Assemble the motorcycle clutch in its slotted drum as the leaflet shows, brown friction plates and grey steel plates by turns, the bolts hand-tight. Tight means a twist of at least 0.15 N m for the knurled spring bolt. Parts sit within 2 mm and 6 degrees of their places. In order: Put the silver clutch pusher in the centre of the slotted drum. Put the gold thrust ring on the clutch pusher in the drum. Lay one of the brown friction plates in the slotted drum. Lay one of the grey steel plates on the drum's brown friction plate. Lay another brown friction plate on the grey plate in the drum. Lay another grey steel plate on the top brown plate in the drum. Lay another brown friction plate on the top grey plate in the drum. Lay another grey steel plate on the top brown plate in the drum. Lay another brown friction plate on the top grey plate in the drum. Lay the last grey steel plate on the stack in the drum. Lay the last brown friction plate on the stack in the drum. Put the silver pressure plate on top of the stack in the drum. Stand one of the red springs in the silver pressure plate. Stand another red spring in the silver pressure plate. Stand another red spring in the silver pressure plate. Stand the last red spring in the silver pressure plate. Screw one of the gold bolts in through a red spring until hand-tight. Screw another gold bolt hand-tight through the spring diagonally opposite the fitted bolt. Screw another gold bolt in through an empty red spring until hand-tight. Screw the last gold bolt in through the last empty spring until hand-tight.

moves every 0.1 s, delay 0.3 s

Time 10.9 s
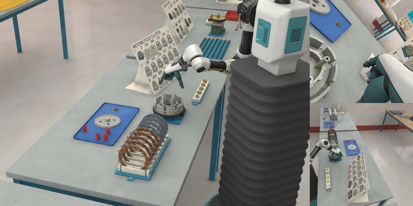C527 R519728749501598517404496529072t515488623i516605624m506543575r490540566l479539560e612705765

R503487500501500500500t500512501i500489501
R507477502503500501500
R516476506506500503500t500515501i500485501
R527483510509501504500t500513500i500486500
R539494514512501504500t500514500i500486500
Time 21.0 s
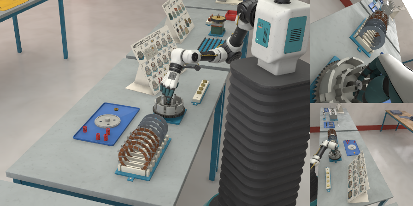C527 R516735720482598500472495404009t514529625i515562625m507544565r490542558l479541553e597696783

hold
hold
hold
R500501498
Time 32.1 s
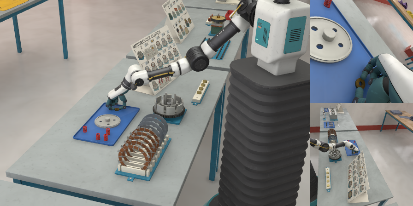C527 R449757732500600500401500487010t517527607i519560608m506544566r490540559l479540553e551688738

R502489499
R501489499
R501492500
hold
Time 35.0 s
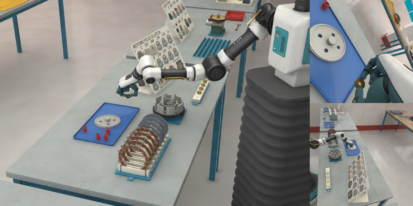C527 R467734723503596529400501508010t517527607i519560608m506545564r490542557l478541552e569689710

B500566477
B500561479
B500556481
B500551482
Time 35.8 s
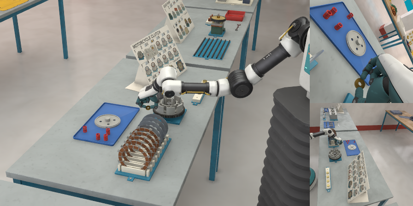C527 R492734694507596528402501521010t517527607i519560608m506545564r490542557l478541552e591689668

B500509497
hold
hold
hold
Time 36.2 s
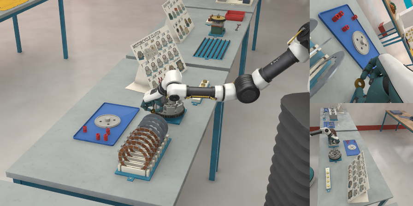C527 R497733686508596528403501524010t517527607i519560608m506545564r490542557l478541552e596689658

hold
hold
hold
hold
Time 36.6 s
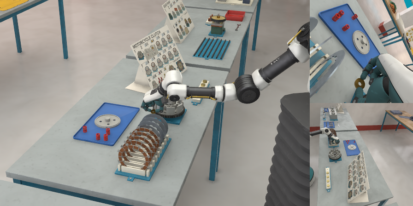C527 R497734687508596528403501524010t517527607i519560608m506545564r490542557l478541552e596689657

hold
hold
hold
R503486502501501500500
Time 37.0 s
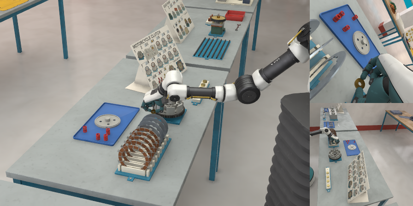C527 R497734686508596528403501524010t517527607i519560608m506545564r490542557l478541552e596689657

R506473506503501499500
R512464517504501497500
R519464526504501496500
R524466536504501496500
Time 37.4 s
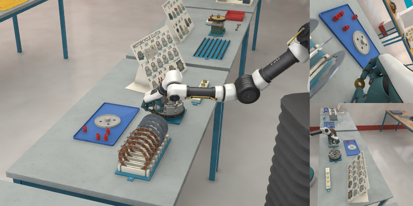C527 R497733687508596528403501524010t517527607i519560608m506545564r490542557l478541552e596689657

R527473541504501496500
R528485544504502498500
R528497543504502500500
R525511538503502502500
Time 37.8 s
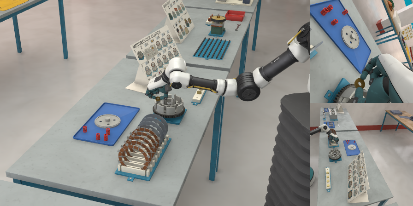C527 R503719696512593533403504526010t517527607i519560608m506545564r490542557l478541552e598689665

R521519532502502503500
R514522520502502503500
R508519510
R503512502
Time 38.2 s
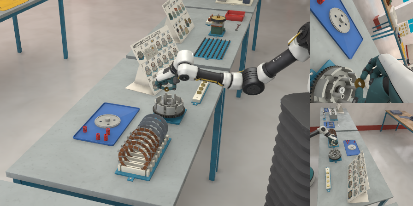C527 R513718714514592538404503528010t517527607i519560608m506545564r490542557l478541552e607689679

R501504500
hold
hold
hold
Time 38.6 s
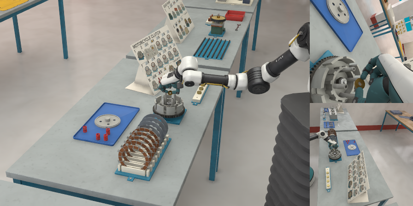C527 R517726720512591539405500530010t517527607i519560608m506545564r490542557l478541552e613691683

R500508501502500500500
R499518503503500499500
R498523503503500499500
R498520503503500499500
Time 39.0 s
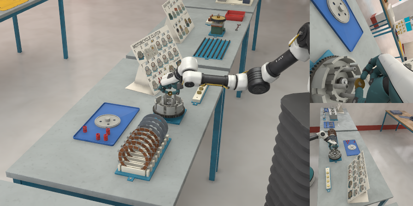C527 R517726720512591539405500530010t517527607i519560608m506545564r490542557l478541552e613691683

R499515502
R500510501502500500500
R501505500
R501505499t499502498i500496499
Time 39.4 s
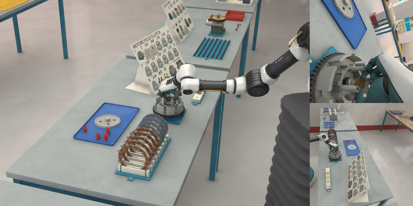C527 R516735721514589542405500530010t517527607i519560608m506545564r490542557l478541552e611692679

hold
hold
hold
Rt500501499i501497499
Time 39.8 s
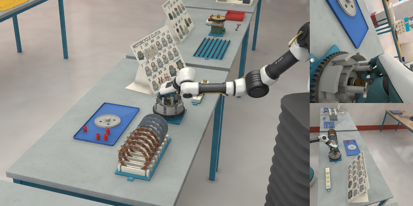C527 R516738722514589544405500530010t517527606i518560608m506545564r490542557l478541552e611692678

Ri500499500
Rt500499500i500501500
Rt499496500i499503499
Rt499494501i499506499
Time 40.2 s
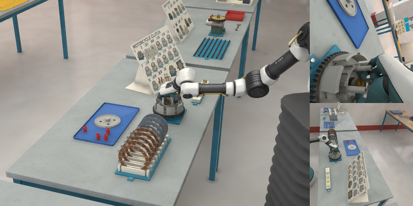C527 R516738722514589544405500530010t517527606i518560609m506545564r490542557l478541552e611692677

Ri499510499m500499504r500500503l500500502
Rt500499500i499507500m500500506r500499505l501498505
Rt501501500m500500506r500499505
Rm500500506r499499505l500500503
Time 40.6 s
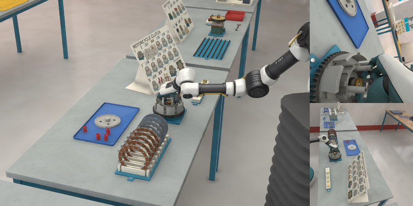C527 R516738722514589544405500530017t516523606i517565608m506545564r490542557l478541552e611692678

Rr499500506l500500502
R501497499m500499503r499500506
R501488499r500500506
R501476499m500500501r500500504l500500501
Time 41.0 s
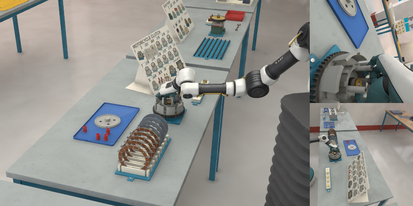C527 R516738722513589544405500530019t517523607i517570608m506544572r490540563l479540557e611692678

R501467499r500500499
R501464499r500500498l500499501
R501469499
R501476499r500500498
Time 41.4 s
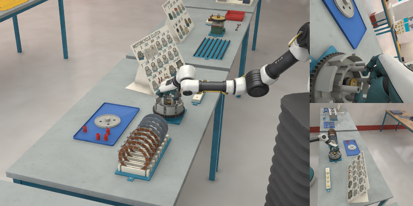C527 R516733722513589544405500530019t517523607i517570608m506543574r490540570l478540558e611692679

R501486500
hold
hold
hold
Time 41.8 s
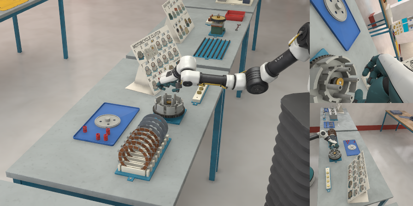C527 R516723722513589544405500530019t517523607i517570608m506544574r490540567l478539559e611690682

Rt500500501i500501502m500500501
Rt501495508i500508510m499501511
Rt502482516i502521516m498513533
Rt499471515i502530513m499543547
Rt500471509i505526506m501557539
Rt499481502i506514501m502544518
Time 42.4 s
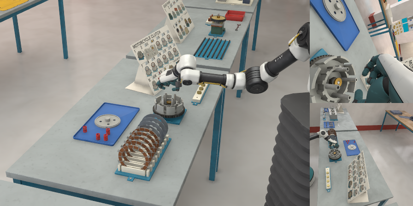C527 R516722722514589544405500530021t517522609i517573611m506543577r490540567l478539559e611690682

Rt498492500i505505500m502524502
Rt498497499m500511499
hold
R501496497499496500500t499511501i500489501m500488500
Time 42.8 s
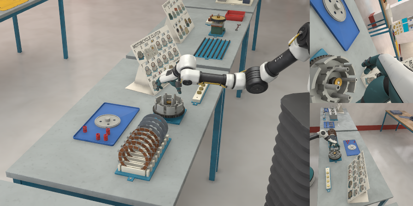C527 R516722722514589544405500530095t517490624i521605624m506595626r490540567l478539559e611690682

R501492495497490500500t499517501i500484501m500488500
R499488487494483500500i500486501m500488500
R496485474489479501500t500512500i500488500m500488500
R492485459482478501500t500514500i500488500m500488500
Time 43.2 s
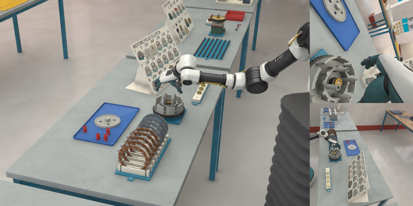C527 R516722722513589543404500529096t515490623i524603625m506603625r490540567l478539559e611690683

R489486447477479500500t500515500i500489500m500488500
R486487440475482500500t500512500i500488500m500488500
R484489436474484500500t500510500i500488500m500488500
R484492434477486500500t500509500i500488500m500488500
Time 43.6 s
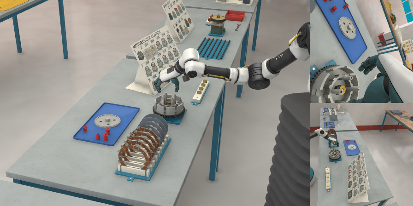C527 R514718712502594533400501503061t515509624i524584626m506585625r490540567l478539559e614687689

R484493433481485500500t500509500i500489500m500488500
R485494432487485501500t500508500i500494500m500494500
R486495432493484503500t500503500i500496500m500495500
R487497431498483504500t500499500m500499500
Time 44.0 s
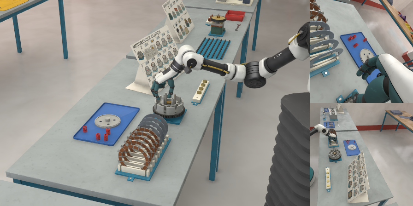C527 R508715687499600501402499480032t515523624i524570626m506571626r490540567l478539559e609686686

R487497431502483505500t501503499i500496499m500496499r500500498
R487497430506482507500t500502500i500499500m500499500r500500499
R488498430510481508500t500504499i500498499m500498499
R489498429513480510500t500500501i500502500m500501500
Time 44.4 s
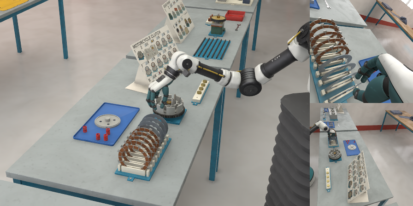C527 R502714660498599489409494460019t515529624i524563626m506563626r490540567l478539559e601688671

R489499430515480510500i500501500
R490500431515479511500
R490500430515476511500
R491500437513475510500
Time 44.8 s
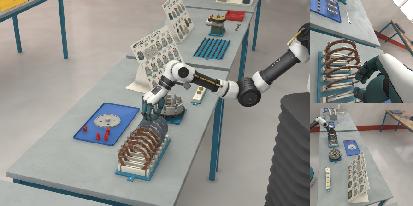C527 R496714633489599499423491437014t515532624i524561625m506561625r490540566l478539559e595689648

R492500445511475509500
R494501461508478507500
R497500477504483505500
R499499490501489502500
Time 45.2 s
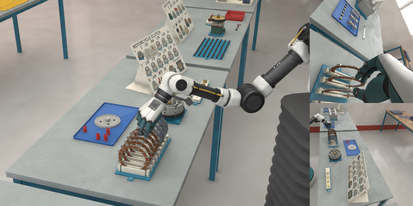C527 R491714607473595513447496415016t515531625i524562625m506562625r490540566l478539559e592684627

hold
hold
hold
hold
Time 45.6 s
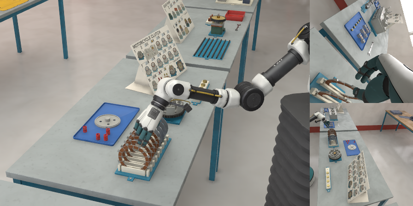C527 R489715596464592512469500405016t515531625i524562625m506562625r490540566l478539559e589679622

hold
R495509501
R490519503
R488523504
R491519503
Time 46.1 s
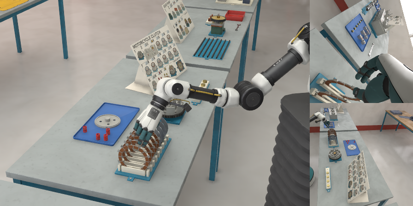C527 R489715596464592511471500404016t515531625i524562625m506562625r490540566l478539559e589678622

R496511501
R500503499500499501500
hold
R502498499
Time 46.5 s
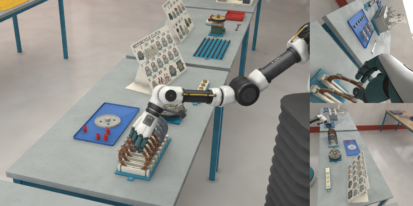C527 R484724598464593511470500404016t515531625i524562625m506562625r490540566l478539559e585674624

hold
Rt500507499i500495500m500495500
hold
Ri500495500
Rt500504500i500495500m500495500
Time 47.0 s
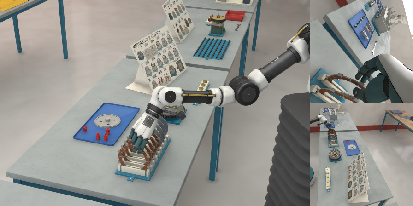C527 R484724597463592511471500404016t515531625i524562625m506562625r490540566l478539559e585674624

Rt500503500i500495500m500495500
Rt500503500i500495500m500495500
Rt500501500i500499500m500499500
Rt501508497i499497498m500498498r500500499
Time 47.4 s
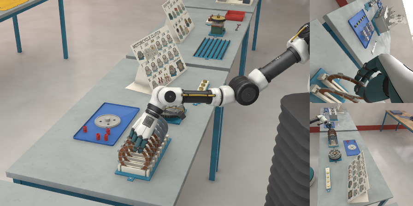C527 R484724598463592511471500404004t515538624i524556625m506557625r490540566l478539559e585674624

Rt502514494i498495497m500495496r500500497l501501497
Rt502517493i498492497m499493496
Ri498492497r500500497
Rr500500497l501501498
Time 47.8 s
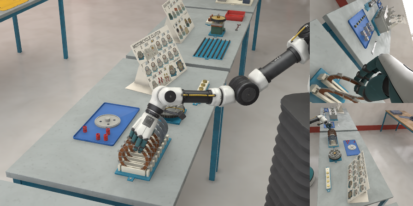C527 R484724598463592511471500404001t515538625i524554626m506554625r490540566l478539559e585674624

Rl500500498
Rr500500497l500500498
Rr500501497l500500498
hold
R501490499r500501497l500501498
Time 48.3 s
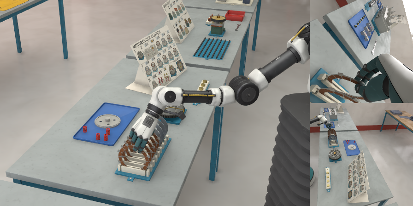C527 R484724597463592511471500404000t515540623i523554625m506554625r490540561l479540555e585674624

R501477499
R501464499
R502456499r500501499l500501499
R502450500501500500500
R502443501
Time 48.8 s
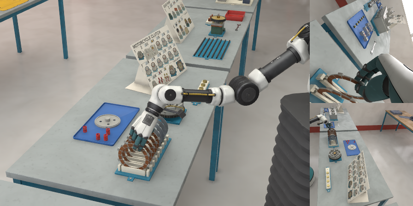C527 R484721597463592511471500404000t515540623i523554625m505554625r490541557l478541552e585674624

R502440504501499501500
R502438507502498503500
R503443512503496504500
R504450518504494506500
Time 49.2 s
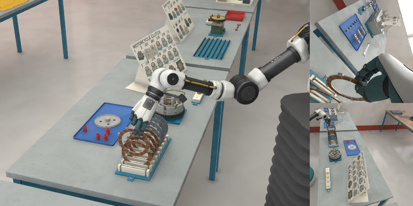C527 R484703598463592511471500404000t515540623i523554625m505554625r490542556l478542551e583672623

R505464524505492507500t501514495r500501499
R505482528506491509500
R507497533508490510500
R511508539510488510500
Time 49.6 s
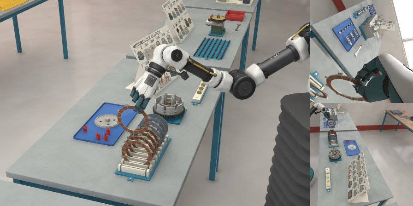C527 R485681602457589512476502403000t515540623i523554625m505554625r490542556l478542551e580667624

R515512545513488509500
R519515548515488507500
R521515548516488505500
R523516549517489504500
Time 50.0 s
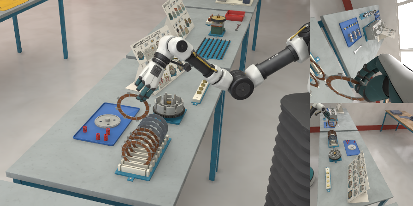C527 R486678616444582514489510401000t515540624i523553625m505554625r490543556l478542551e582672632

R524516549518489504500
R524516549518490504500
R524516548518490503500
R525516548518491502500
